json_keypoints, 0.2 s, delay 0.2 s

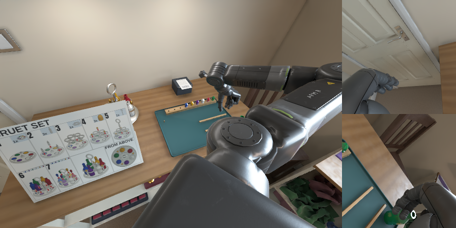R 101 -615 148, -20 13 -97, -38 -92 -4, 33, tips 14 23 125, 24 71 125, 6 71 126, -10 40 66, -22 39 60. L 565 210 459, 0 0 -100, -100 0 0, 96, tips 15 12 123, 21 -106 124, 4 -106 125, -13 -107 122, -28 -104 102. Base. Head -54 46. Camera 50 -67 603, 39 -56 -73, -81 -59 2
{"right": {"points": [124.5, -630.3, 264.2, 110.7, -590.6, 148.7, 90.5, -639.4, 146.4], "thumb": [14.4, 22.9, 124.5], "index": [23.8, 70.8, 125.3], "middle": [6.3, 70.7, 125.5], "ring": [-10.0, 40.1, 65.8], "little": [-21.6, 38.9, 59.8]}, "left": {"points": [565.3, 209.6, 579.0, 507.0, 209.6, 459.1, 623.0, 209.6, 458.8], "thumb": [15.1, 12.0, 123.1], "index": [21.1, -105.7, 124.2], "middle": [4.0, -106.2, 125.3], "ring": [-12.5, -106.9, 121.5], "little": [-28.1, -104.4, 102.2]}, "base": [0.0, 0.0, 0.000], "head": [-0.943, 0.806]}

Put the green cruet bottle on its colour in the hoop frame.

{"right": {"points": [44.4, -667.5, 254.7, 32.3, -627.3, 139.2, 3.3, -671.6, 138.9], "thumb": [14.6, 22.9, 124.5], "index": [23.7, 70.8, 125.3], "ring": [-10.0, 40.0, 65.7], "little": [-21.3, 38.8, 59.8]}, "left": {"points": [564.8, 209.6, 579.2, 506.5, 209.7, 459.3, 622.5, 209.6, 459.0]}, "base": [0.0, 0.1, 0.000]}
